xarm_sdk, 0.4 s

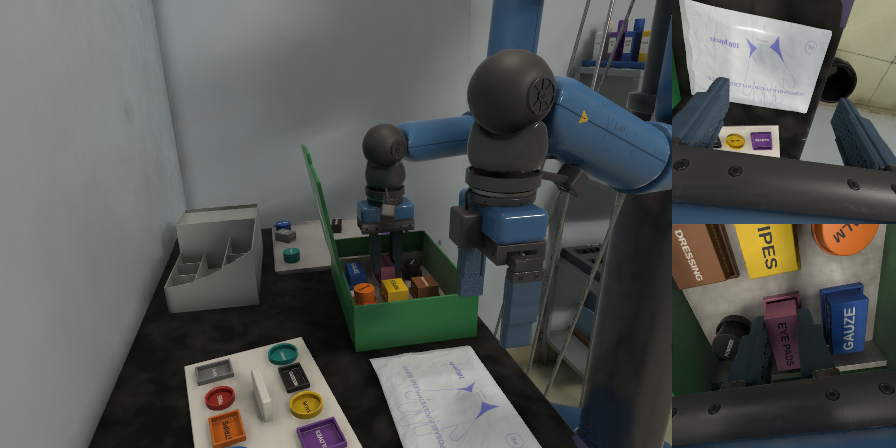R 382 -69 43, 0 0 -100, 100 -1 0, 26. L 361 301 160, 2 1 -100, 0 100 1, 94. Base. Camera 581 717 432, -13 -93 -35, -99 16 -5
right.set_servo_cartesian([382.4, -68.9, 43.2, 180.0, 0.1, 89.5])
right.set_gripper_position(236)
left.set_servo_cartesian([360.7, 300.7, 160.1, 179.5, 0.9, 180.0])
left.set_gripper_position(850)
base.move(0.0, 0.0, 0.0)

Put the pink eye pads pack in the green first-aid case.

right.set_servo_cartesian([382.4, -69.3, 33.4, 179.9, 0.1, 89.5])
right.set_gripper_position(216)
left.set_servo_cartesian([360.7, 300.8, 160.2, 179.5, 0.9, 180.0])
base.move(0.1, -0.1, 0.0)
